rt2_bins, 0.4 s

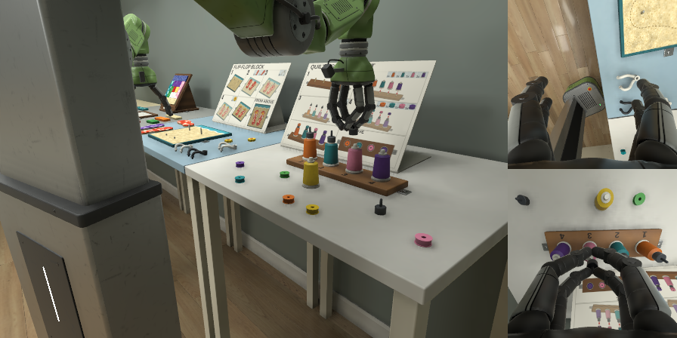R 432 -211 138, 0 1 -100, 31 95 1, 0, tips 19 -7 146, 18 6 146, -18 8 146, -18 -9 146. L 361 442 136, 0 0 -100, 86 -52 0, 126, tips 18 74 147, 18 -74 147, -18 -74 147, -18 74 147. Base. Camera -327 -481 297, 77 56 -32, 57 -82 -5

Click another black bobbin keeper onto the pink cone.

0 128 125 120 127 128 128 255 128 128 128 128 128 128 128 128 128 128 128 128 128 128 128 128 128 128 0 128 128 128 128 128 128 128 128 128 128 128 128 128 128 128
